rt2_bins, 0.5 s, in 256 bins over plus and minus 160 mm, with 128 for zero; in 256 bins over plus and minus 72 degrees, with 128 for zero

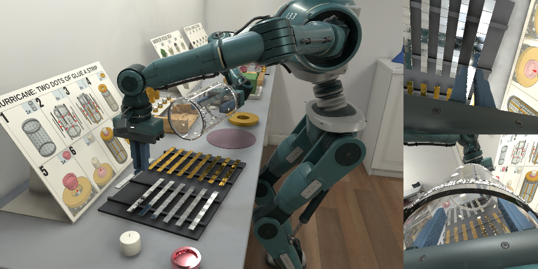R 369 266 157, 50 87 -1, 86 -50 -9, 82. L 523 475 76, 0 0 -100, 94 -34 0, 11. Base. Camera 332 1167 459, 6 -92 -40, -100 -6 0

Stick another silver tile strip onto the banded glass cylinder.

0 128 128 128 128 128 128 0 111 98 220 128 129 125 240 128 128 128
